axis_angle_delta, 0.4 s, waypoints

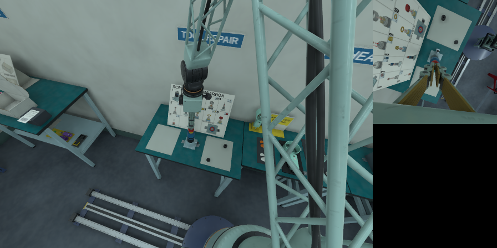R 535 352 215, 0 0 -100, -97 -25 0, 5. Camera 51 232 864, 58 18 -79, 29 -96 0

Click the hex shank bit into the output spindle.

position: 0.0 0.0 -0.7; gripper: 0.0
